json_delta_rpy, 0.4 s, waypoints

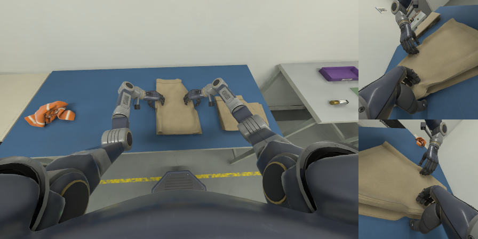R 601 -113 231, 10 11 -99, 20 97 13, 51, tips 15 14 124, 21 80 125, 4 80 125, -12 81 122, -28 83 109. L 604 121 231, 10 -11 -99, -23 96 -13, 51, tips 15 -14 124, 21 -80 125, 4 -81 125, -12 -81 122, -27 -83 109. Base. Head -3 60. Camera 97 -4 905, 50 -2 -87, -5 -100 0

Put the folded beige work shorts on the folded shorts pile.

{"right": {"position": {"x": 1.6, "y": 3.1, "z": -4.9}, "rotation": {"roll": -1.0, "pitch": 0.4, "yaw": 0.0}, "grip": 0.17, "thumb": {"thumb_x": 2.0, "thumb_y": 29.2, "thumb_z": -5.9}, "index": {"index_x": -1.1, "index_y": -15.9, "index_z": -2.6}, "middle": {"middle_x": 0.0, "middle_y": -9.1, "middle_z": -2.1}, "ring": {"ring_x": 0.0, "ring_y": -7.7, "ring_z": 0.0}, "little": {"little_x": 0.0, "little_y": -7.1, "little_z": 0.0}}, "left": {"position": {"x": 2.2, "y": -3.9, "z": -4.6}, "rotation": {"roll": 1.4, "pitch": 0.5, "yaw": 0.0}, "grip": 0.17, "thumb": {"thumb_x": 1.5, "thumb_y": -29.3, "thumb_z": -6.0}, "index": {"index_x": 0.0, "index_y": 16.4, "index_z": -2.1}, "middle": {"middle_x": 0.0, "middle_y": 9.1, "middle_z": -1.6}, "ring": {"ring_x": 0.0, "ring_y": 7.7, "ring_z": 0.0}, "little": {"little_x": 0.0, "little_y": 7.5, "little_z": 0.0}}, "base": {"forward": 0.2, "left": -0.1, "turn_left": 0.0}}
